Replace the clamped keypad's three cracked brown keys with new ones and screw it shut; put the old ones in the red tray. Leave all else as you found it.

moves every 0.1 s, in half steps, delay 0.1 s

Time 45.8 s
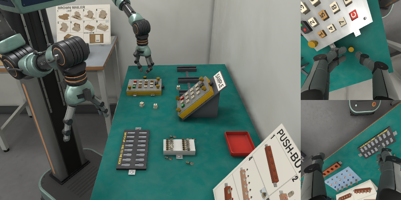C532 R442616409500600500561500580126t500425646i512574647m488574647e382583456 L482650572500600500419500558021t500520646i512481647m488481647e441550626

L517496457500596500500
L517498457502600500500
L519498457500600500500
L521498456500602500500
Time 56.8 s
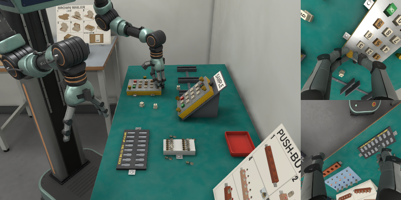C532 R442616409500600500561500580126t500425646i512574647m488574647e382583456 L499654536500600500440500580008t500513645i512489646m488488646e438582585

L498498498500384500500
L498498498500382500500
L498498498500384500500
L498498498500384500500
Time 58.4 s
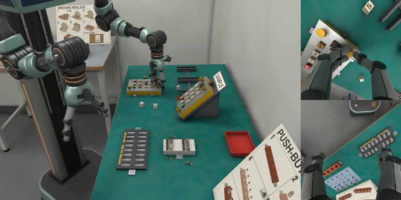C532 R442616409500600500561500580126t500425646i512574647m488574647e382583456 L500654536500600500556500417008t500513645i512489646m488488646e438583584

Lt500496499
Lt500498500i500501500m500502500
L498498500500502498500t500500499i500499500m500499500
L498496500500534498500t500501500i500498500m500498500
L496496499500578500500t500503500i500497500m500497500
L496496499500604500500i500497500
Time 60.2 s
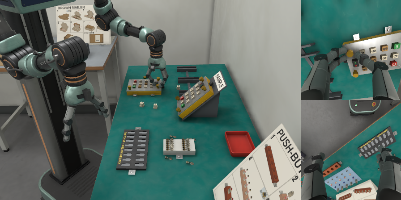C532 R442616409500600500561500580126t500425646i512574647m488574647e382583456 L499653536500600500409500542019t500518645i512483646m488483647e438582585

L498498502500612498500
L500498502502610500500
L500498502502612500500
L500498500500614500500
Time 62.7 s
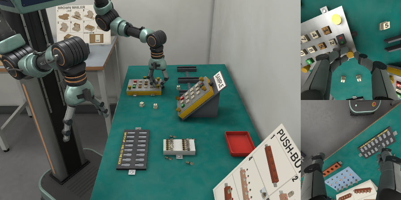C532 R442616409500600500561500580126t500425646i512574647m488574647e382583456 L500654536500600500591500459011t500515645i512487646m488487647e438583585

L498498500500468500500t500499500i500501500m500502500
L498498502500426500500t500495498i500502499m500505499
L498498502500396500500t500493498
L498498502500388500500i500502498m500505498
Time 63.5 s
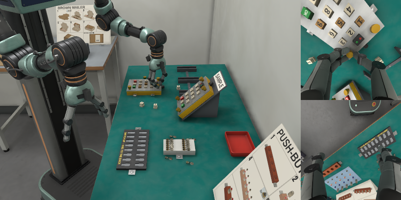C532 R442616409500600500561500580126t500425646i512574647m488574647e382583456 L500654536500600500575500567008t500513645i512489646m488487647e438582585

L496498501500382498500
L496498501500384500500
L496498499500382500500
L498498498500380500500
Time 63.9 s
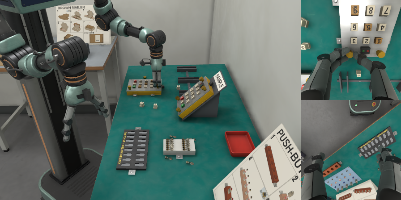C532 R442616409500600500561500580126t500425646i512574647m488574647e382583456 L499654537500600500499500600008t500513645i512489646m488487647e438582585

L498498498498382500500
L498498498498382500500
L498498498500384500500
L498498498500384500500
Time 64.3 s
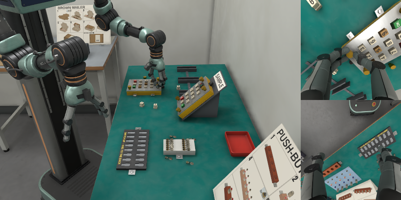C532 R442616409500600500561500580126t500425646i512574647m488574647e382583456 L499654536500600500422500562008t500513645i512489646m488487647e437582585

L498498498500382500500
L498498500500384500500
L500498500500384500500
L500498500500384500500
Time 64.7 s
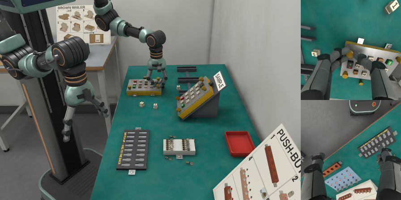C532 R442616409500600500561500580126t500425646i512574647m488574647e382583456 L499654536500600500402500480008t500513645i512489646m488487647e437583585

L500498500500384500500
L500498500500384500500
L500498500500384500500
L500498500500386500500
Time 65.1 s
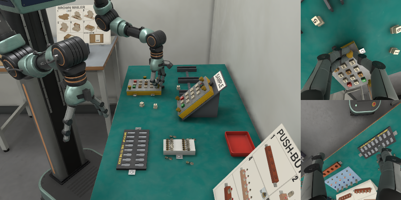C532 R442616409500600500561500580126t500425646i512574647m488574647e382583456 L499654535500600500453500412008t500513645i512489646m488487647e438583584

L498498502500384500500
L498498502500382500500
L498498502500406500500
L498498500500450500500
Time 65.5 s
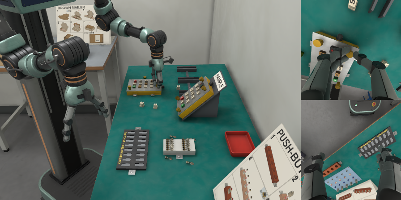C532 R442616409500600500561500580126t500425646i512574647m488574647e382583456 L500653535500600500545500411008t500513645i512489646m488487647e438583585

Lt500494497i500502499
Lt500495498i500501500m500506498
hold
Lt500497499i500501500m500504499
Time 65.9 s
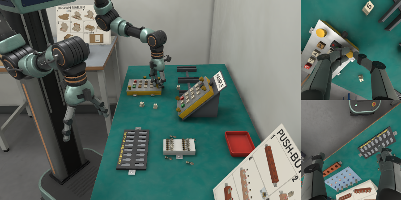C532 R442616409500600500561500580126t500425646i512574647m488574647e382583456 L500653536500600500556500417008t500513645i512489646m488487647e438583584

Lt500499500i500501500m500501500
L496498501500522500500t500501500i500499500m500499500
L496496499500566500500t500503500i500497500m500497500
L496496499500598500500t500504500i500496500m500496500
L496496499500610498500
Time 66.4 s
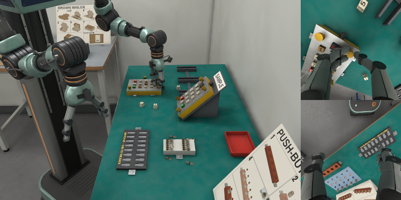C532 R442616409500600500561500580126t500425646i512574647m488574647e382583456 L500653536500600500536500407012t500515646i512487646m488486647e438583584

L496496501500612498500
L496496501500612500500i500498500
L496496501502612500500
L498498500500610500500
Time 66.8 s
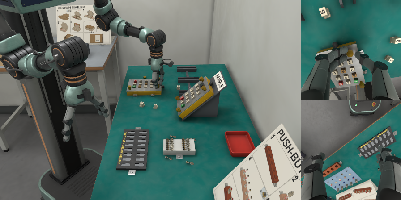C532 R442616409500600500561500580126t500425646i512574647m488574647e382583456 L499653535500600500455500411017t500518646i512484646m488483647e438583585

L497498503500612500500i500499500
L497498503500614500500
L497498503500612500500
L498498502500612500500
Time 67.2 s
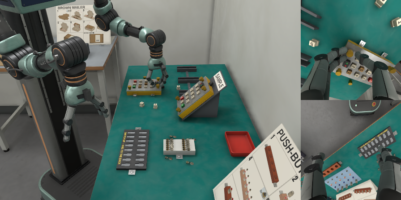C532 R442616409500600500561500580126t500425646i512574647m488574647e382583456 L499653536500600500404500473018t500518646i512483646m488483647e437583585

L498498502500614500500
L498498502500610500500
L498498502500614500500
L500498502500614500500
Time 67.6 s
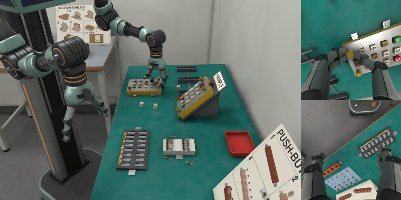C532 R442616409500600500561500580126t500425646i512574647m488574647e382583456 L499653536500600500415500553018t500518646i512483646m488483647e437582585

L500498502500610500500
L500498502500610500500
L500498500500610500500
L500498500500614500500
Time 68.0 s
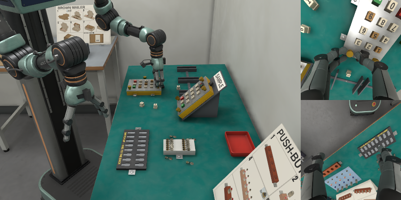C532 R442616409500600500561500580126t500425646i512574647m488574647e382583456 L499653537500600500483500599018t500518646i512483646m488483647e438582586

L500498500500612500500
L500498500500614500500
L500498500500610500500
L500500498500612500500
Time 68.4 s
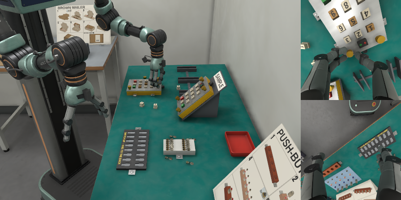C532 R442616409500600500561500580126t500425646i512574647m488574647e382583456 L500653536500600500563500578018t500518646i512483646m488483647e438582585

L500500498500614498500
L498500498500610498500
L498502498500612500500
L498502498500600500500
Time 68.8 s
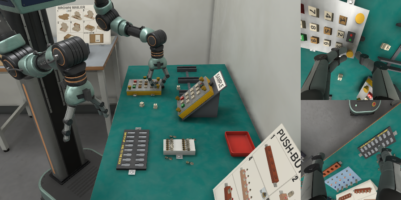C532 R442616409500600500561500580126t500425646i512574647m488574647e382583456 L500653536500600500600500505018t500518646i512483646m488483647e438582585

L498500498500562500500
L498498500
hold
hold
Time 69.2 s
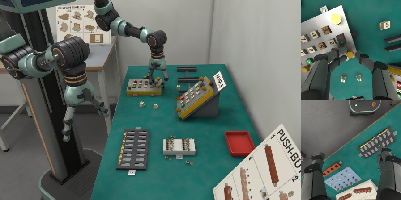C532 R442616409500600500561500580126t500425646i512574647m488574647e382583456 L500654536500600500591500458018t500518646i512483646m488483647e438583584

Lt500494499i500505500m500506499
Lt500494499
Lt500495500m500506500
L498498500500498500500t500501500i500505500m500502500
L498498500500492500500t500501500i500505500m500500499
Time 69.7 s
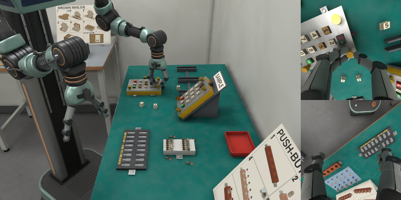C532 R442616409500600500561500580126t500425646i512574647m488574647e382583456 L500654536500600500591500459011t500514645i512487647m488487647e438582585

L498498500500482500500t500499500i500501500m500502499
L498498500500446498500t500494499i500501499m500504499
L498498502500406498500t500492497i500503497m500507498
L498498502500386500500i500504498
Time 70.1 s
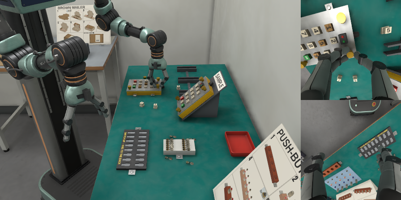C532 R442616409500600500561500580126t500425646i512574647m488574647e382583456 L500654536500600500597500477010t500515646i512489647m488487647e438582585

L497498503500384500500i500505498m500508497
L497498503500382500500t500493497
L496498501500382500500t500492497i500506498m500509497
L496498501500384500500
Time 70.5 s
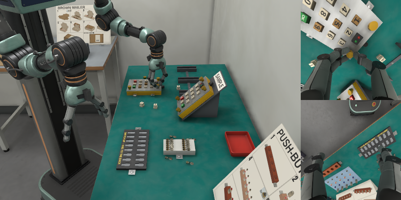C532 R442616409500600500561500580126t500425646i512574647m488574647e382583456 L500654536500600500580500559008t500513645i512489646m488488647e438582585

L496498501500384500500i500505498
L496498501500386500500
L496498501500382500500
L496498501498384500500
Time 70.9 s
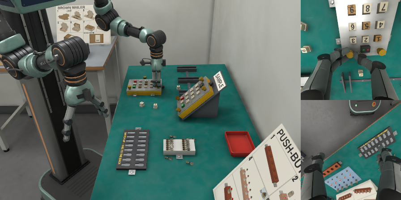C532 R442616409500600500561500580126t500425646i512574647m488574647e382583456 L499654536500600500506500600008t500513645i512489646m488488647e438582585

L496498499498382500500
L496498499500384500500
L496498499500384500500
L498498498500382500500
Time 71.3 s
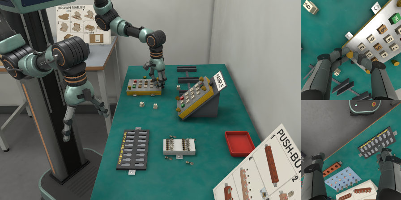C532 R442616409500600500561500580126t500425646i512574647m488574647e382583456 L499654536500600500421500561008t500513645i512489646m488488647e437582585

L498498498500382500500
L498498498500384500500
L498498498500384500500
L500498498500382500500
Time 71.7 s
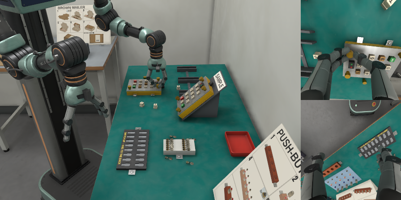C532 R442616409500600500561500580126t500425646i512574647m488574647e382583456 L499654536500600500401500489008t500513645i512489646m488488647e437583585

L500498498500382500500
L500498500500382498500
L500498500500384498500
L500498500500384500500
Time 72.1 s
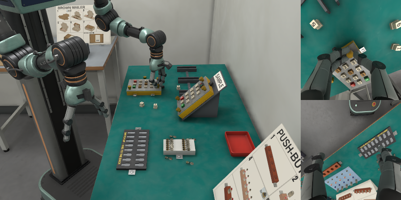C532 R442616409500600500561500580126t500425646i512574647m488574647e382583456 L499654535500600500445500416008t500513645i512489646m488488647e437583584

L500498500500384500500
L500498500500384500500i500504499
L500498502500392500500
L498498502500434500500
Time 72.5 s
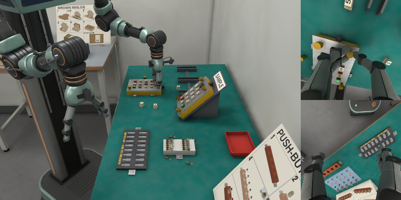C532 R442616409500600500561500580126t500425646i512574647m488574647e382583456 L500654535500600500529500404008t500513645i512489646m488488647e438583584

L498498500500476498500
hold
hold
L498498500500502500500t500494498i500503499m500507498
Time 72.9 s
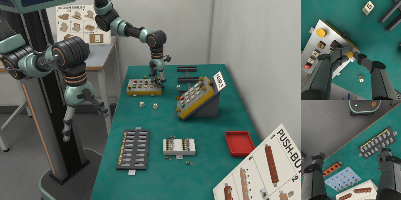C532 R442616409500600500561500580126t500425646i512574647m488574647e382583456 L500653536500600500556500417008t500513645i512489646m488488647e438583584

L498498500500510500500t500498499i500501499m500502499
L498498498500546500500t500501500i500499500m500499500
L496496499500586500500t500502500i500498500m500498500
L496494499500608500500t500503500i500497500m500497500
